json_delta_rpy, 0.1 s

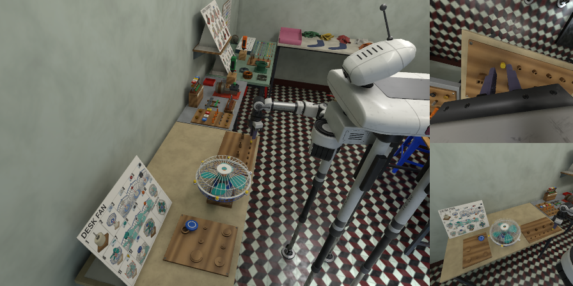R 481 -407 62, 1 0 -100, -31 95 -1, 23. Base. Camera 732 970 1044, -1 -79 -61, -100 -2 5

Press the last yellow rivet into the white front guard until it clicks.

{"arm": {"position": {"x": 0.1, "y": 0.0, "z": -0.6}}}
